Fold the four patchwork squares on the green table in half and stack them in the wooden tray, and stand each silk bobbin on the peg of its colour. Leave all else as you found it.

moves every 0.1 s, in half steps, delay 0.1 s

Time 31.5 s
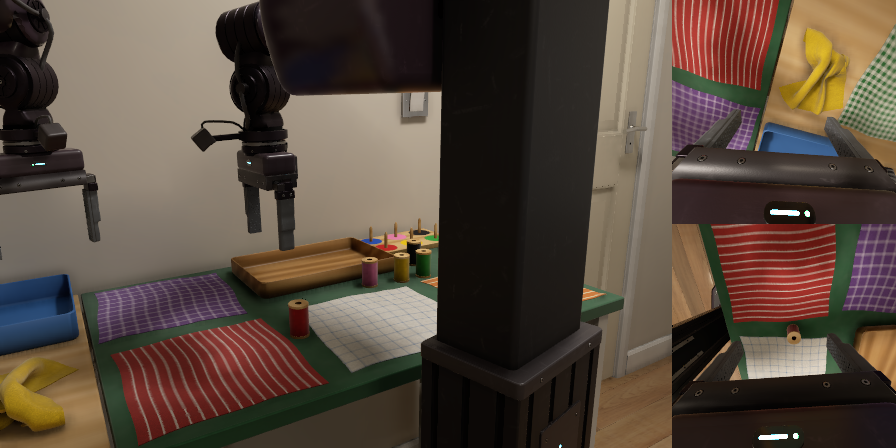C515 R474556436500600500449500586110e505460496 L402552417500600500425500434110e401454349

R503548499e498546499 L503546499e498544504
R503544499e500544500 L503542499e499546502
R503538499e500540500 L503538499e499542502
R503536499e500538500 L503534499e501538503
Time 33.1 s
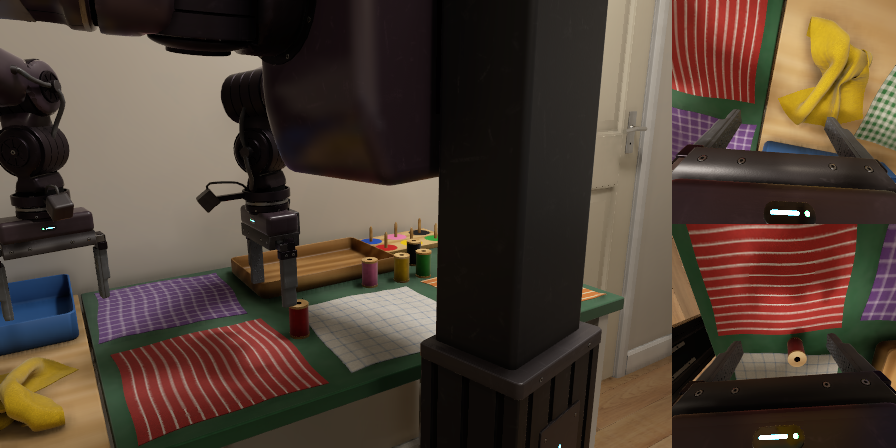C515 R475574436501600500449500586110e505476496 L403571416500600500418500443102e401473348

L517498497500534500460
R503498499499500502460 L517500497500534500460
R503500499500500500460 L518500495500534500473
L518500495500534500500
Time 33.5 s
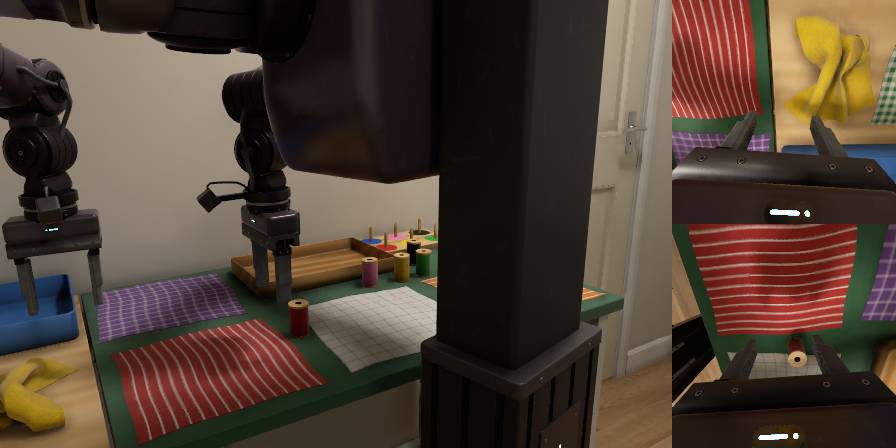C515 R475574436500600500449500586070e504475495 L407571416501600500406501466070e401473348

R501500498 L516500495499534502500
L518500495499534502500
L520500496500534500500
R503500499 L518500495500534500500
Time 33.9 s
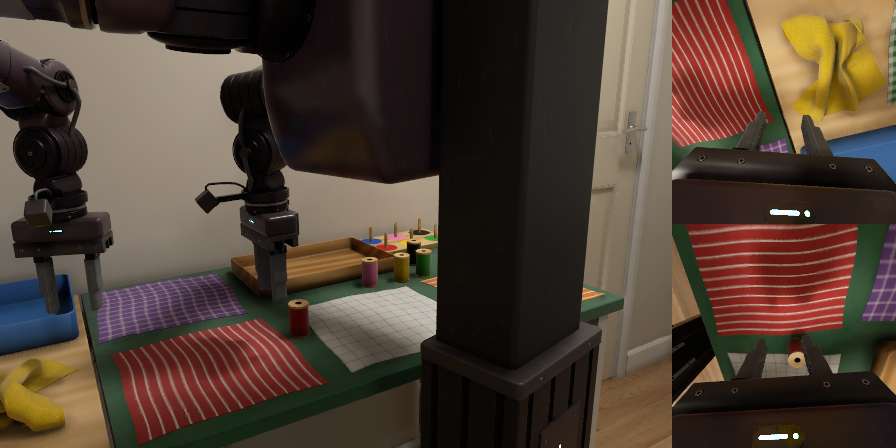C515 R474574435501600500449500586046e504475495 L410571415500600500400500492046e401473348

L518500495500534500500
R503502499499502502500 L518500495500534500500
R503502499 L518502495500534500500
R503502499 L520502496500534500500
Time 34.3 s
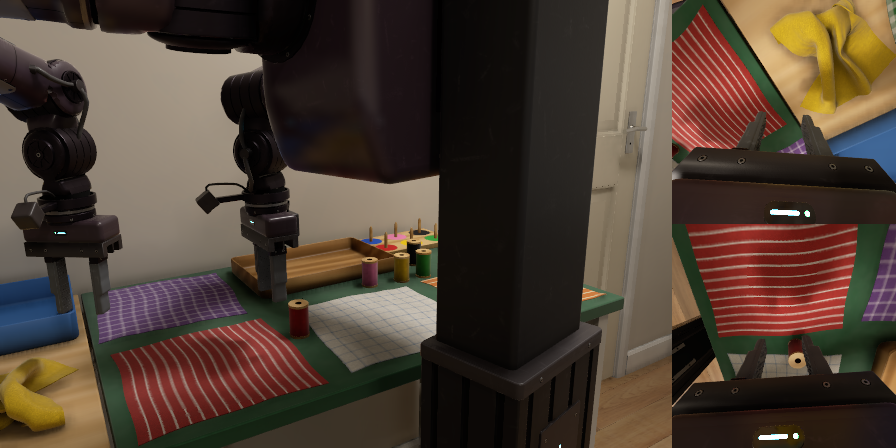C515 R474575435500600500450500587046e504476495 L413572414500600500402500518046e401473348

R501502498 L520502496500532500500
R501502498 L520504496500532500500
R501502498 L520504496500534500500
R502504496 L521504495502534501500e500496504
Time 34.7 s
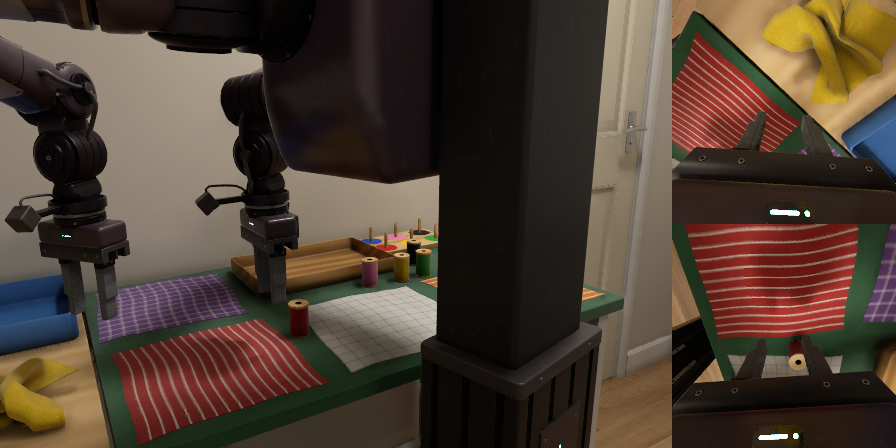C515 R474575435500600500450500587046e504476495 L417573413500600499410500543046e401474348

R504506497 L522506495502534501500
R503504499 L522506495500534500500
R501506498 L523508494500534500500
R500508496 L525512495500534500500
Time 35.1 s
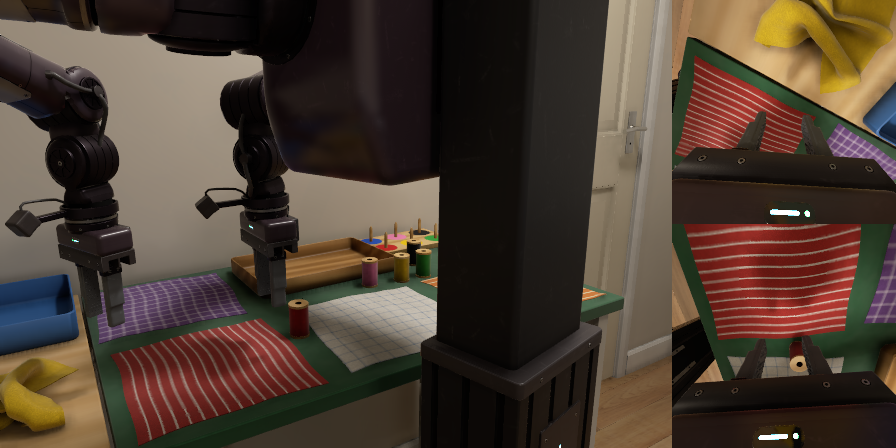C515 R474577435500600500450500587046e503477494 L422574412500600500424500565046e401474349

R500510496 L528514494500534500500
R500514496 L529518492500534500500
R501522494 L537530489500532500500
R500532491 L543542490500528500500e495526520
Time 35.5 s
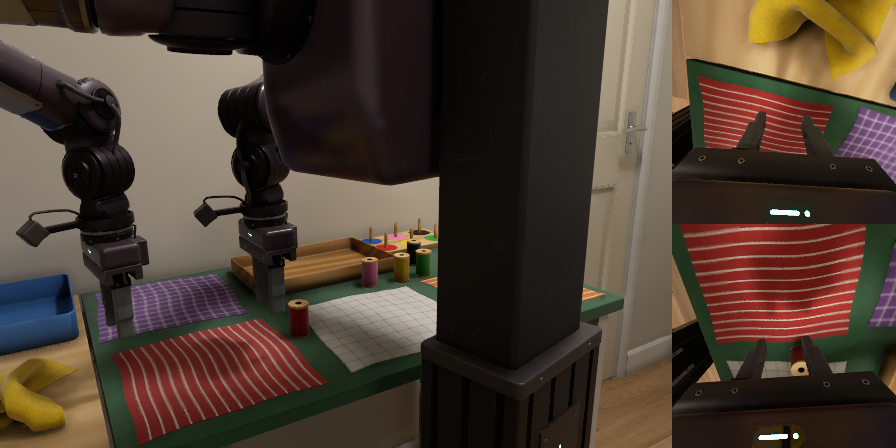C515 R473580433500600500450500587046e502480493 L428579410500600500443500582046e400475351

R499552493 L538558492500518500500
R501566494 L528570494
R500558496 L518562495500502500500e498534521
R502542496 L508542497e503534504
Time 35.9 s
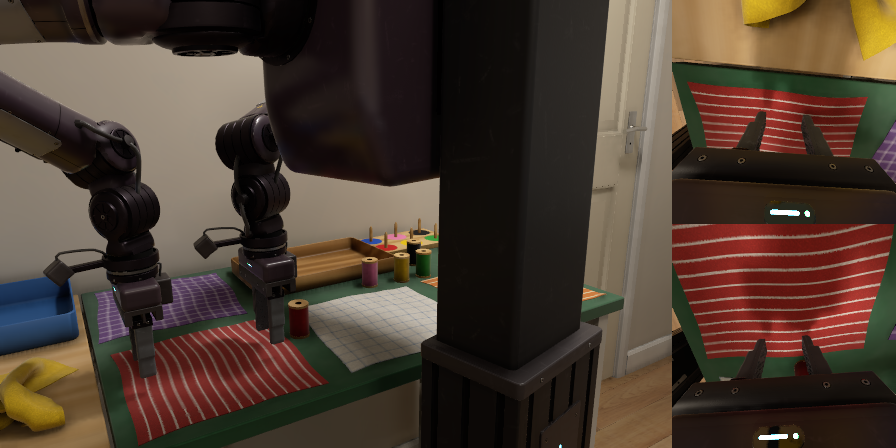C515 R473593432500600500450500587046e501488490 L434593409500600500450501587046e400483357

R504522497e502520496 L505520498
Re503512499
hold
hold
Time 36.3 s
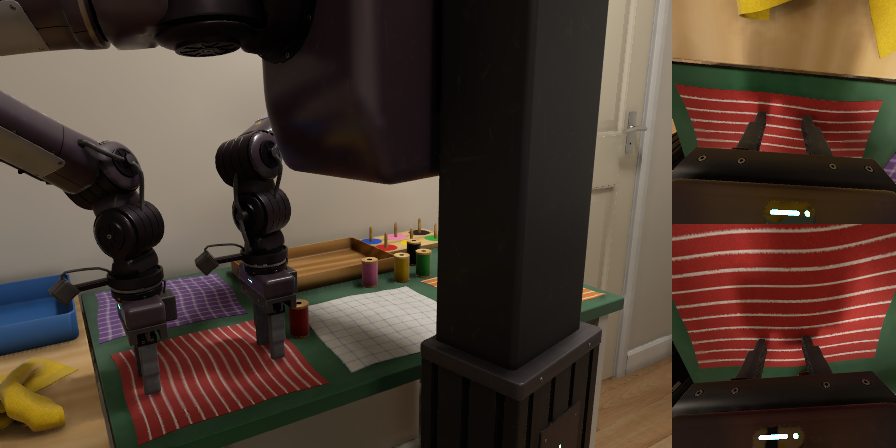C515 R473596432500600500450500586046e501490490 L434596409500600500450500587046e400486356

hold
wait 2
L504498500
hold
L503498499
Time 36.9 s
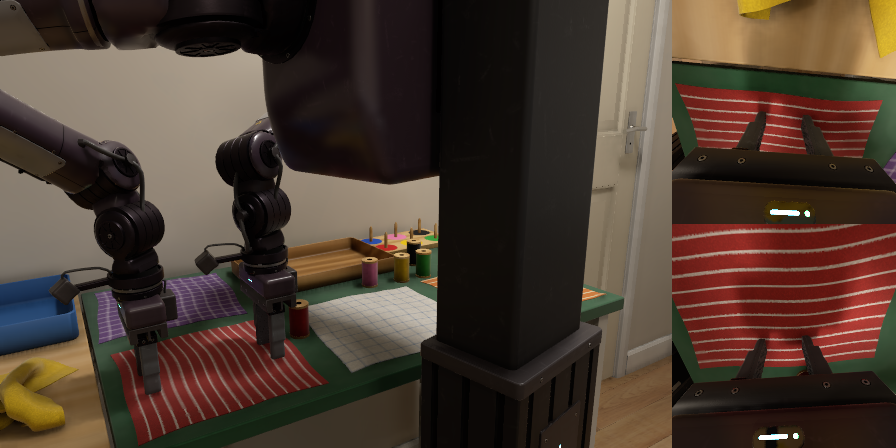C515 R473596432500600500450500587046e501490490 L434596409500600500450500587046e400486357

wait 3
R502502501 L502502501
hold
L503502499
R503500499 L503502499
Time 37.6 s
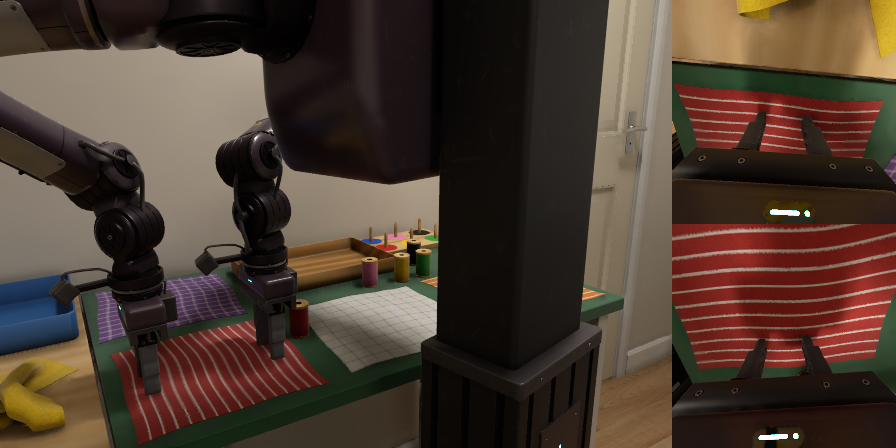C515 R473596432500600500450500587046e501490490 L434596409500600500450500587046e400486357

R503502499 L503502499
hold
R503504499
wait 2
L503504499
R503502499
L503502499
hold
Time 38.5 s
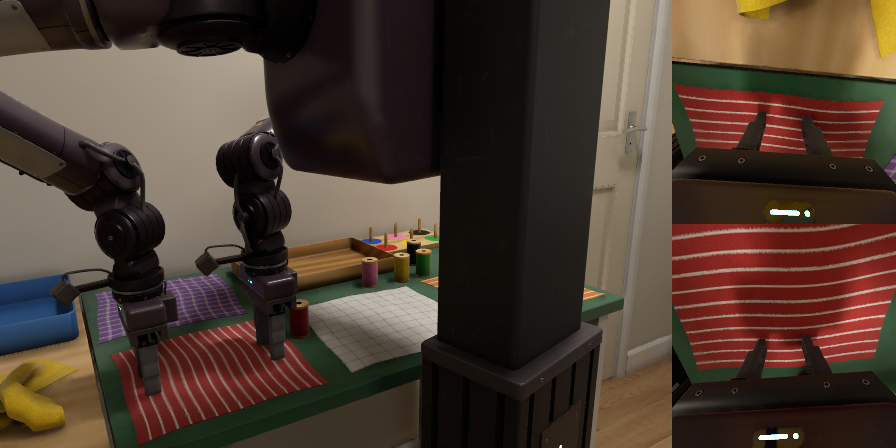C515 R473596432500600500450500587046e501490489 L434596409500600500450500587046e400486357

hold
R503502499500500500492 L503502499500500500492
hold
R503504499
R503504499498500499492
R503502499498500499492 L503502499500500500492
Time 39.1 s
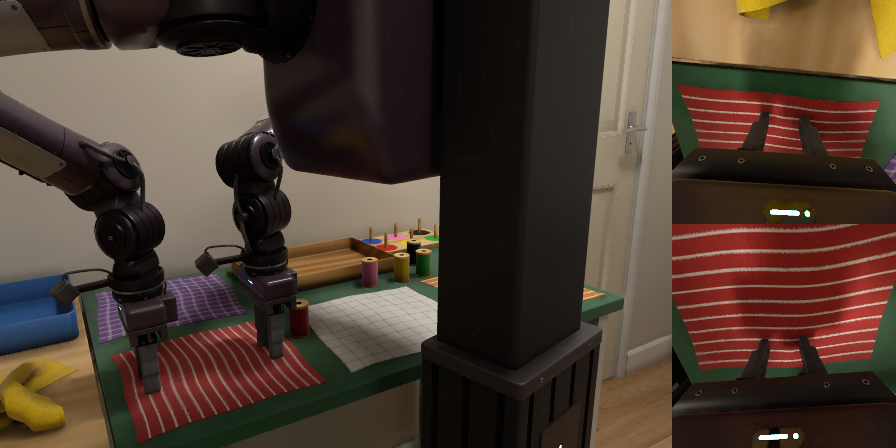C515 R473596432500600500450500586035e501490489 L434596409500600500450500587038e400486357

R503502499500500500492
R503504499500500500492 L503502499500500500492
R504504497500500500492
R503502499500500500492 L503504499500500500492
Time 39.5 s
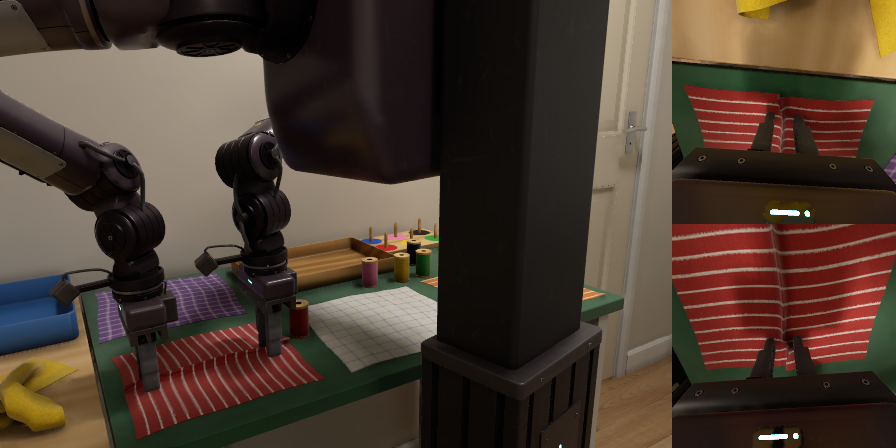C515 R473596432500600500450500586020e501490489 L434596409500600500450500587023e400486356

R504502500498500499492 L503502499
R504502502498502499493 L503502499500500500493
R504502500500500500495
R503504499500500500497 L503502499500500500497
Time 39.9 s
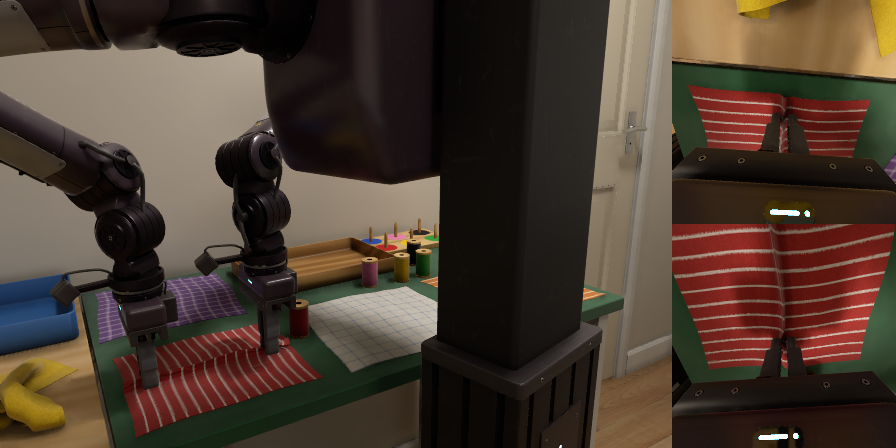C515 R473596432500600500450500587005e501491489 L434596409500600500451500587008e400486356

hold
R504502500500500500497 L503502499500498500497
hold
hold
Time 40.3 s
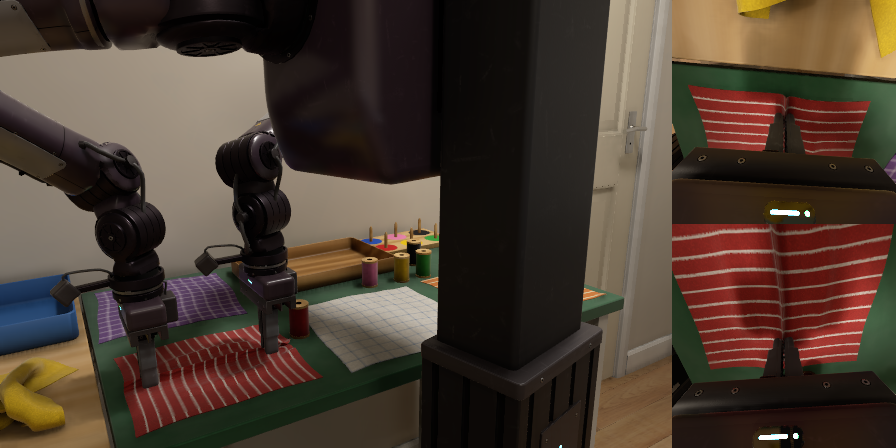C515 R473596432500600500450500587002e501491489 L434596409500600500450500587002e400486356

R503504499
hold
L503504499
hold
L503502499
R504502500
hold
hold
R504504500 L503504499
hold
L503502499
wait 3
R503502499
L503504499
hold
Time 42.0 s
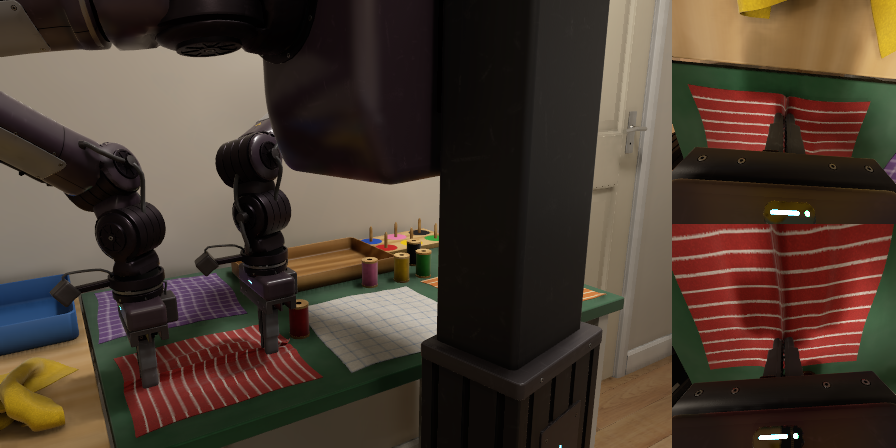C515 R473596432500600500450500587002e501491489 L434596409500600500450500587002e400486356

hold
R504492500 L503492499
R504478500 L503480499
R502466501 L502466501
R504458502 L503458499
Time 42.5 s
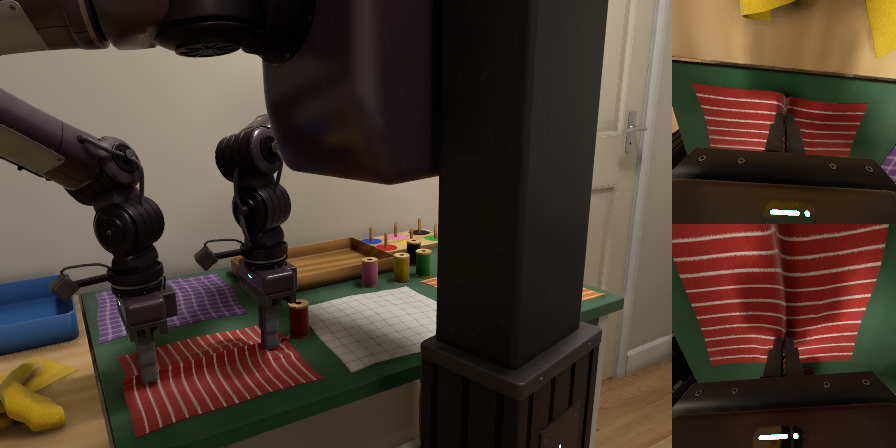C515 R473592432500600500450500587002e501488490 L434592409500600500450500587002e400485355

R504456500 L503454499
R504456500 L503454499
R502456501 L500456500
R502456501 L500456500
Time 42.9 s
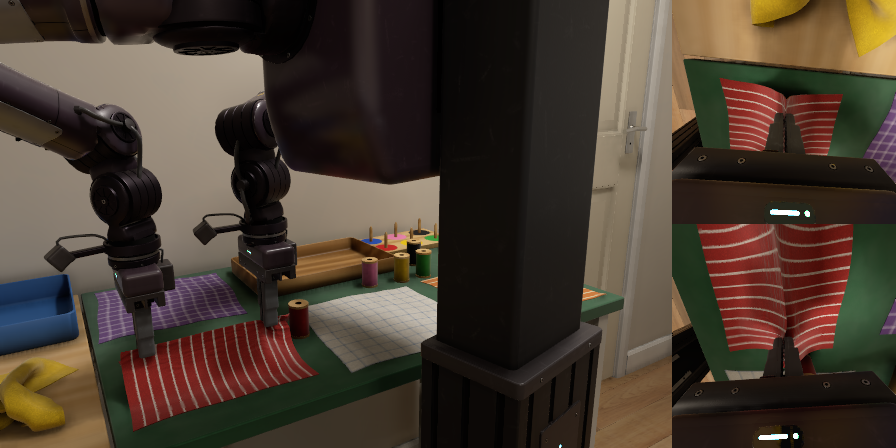C515 R473582432500600500450500587002e502483492 L434583409500600501450499587002e401481351

R502456501 L503456499
R504456500e502468505 L502456501
R504456502 L499456502
R501456503e499448497 L499456502e499478502
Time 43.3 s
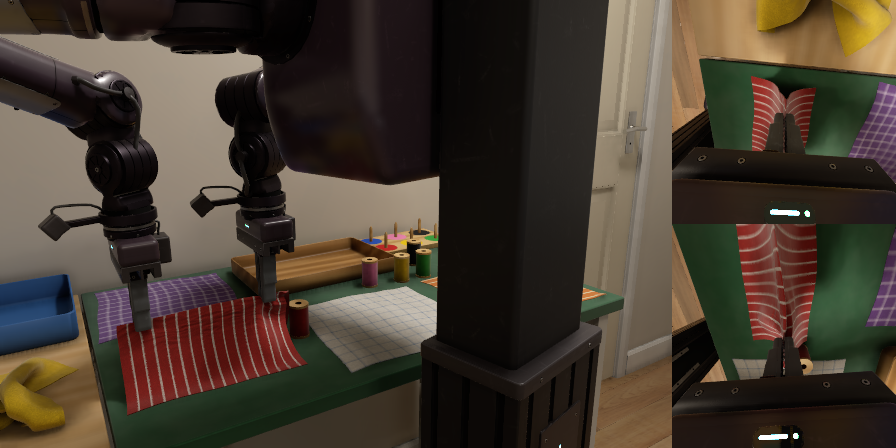C515 R473573432500600500450500587002e503477493 L434573409500600501450500586002e401478349

R499458506e501444498 L500456504e502478505
R499458506e504450497 L498456508
R498458508e509446500 L497458510
R497460510e511456501 L497460510e499480506
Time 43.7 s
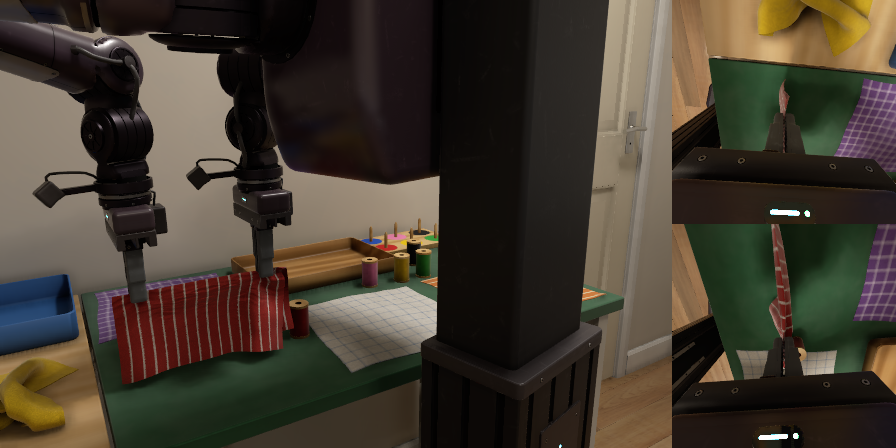C515 R472563433500600500450500587002e503465493 L433564411500600500450500586002e401474349

R498468508 L498468508e501480507
R502478505 L499476506e501480507
R503488504
hold
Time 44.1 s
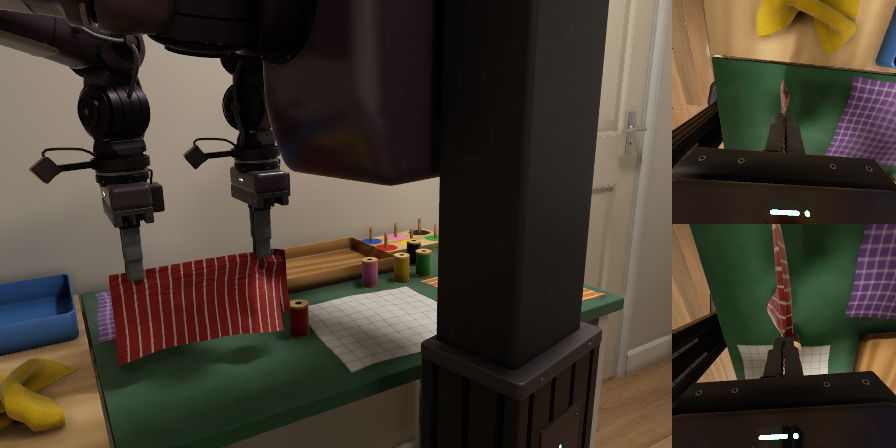C515 R471558435500600500450500587002e505461494 L433558412500600500450500587002e401470349

hold
hold
hold
hold
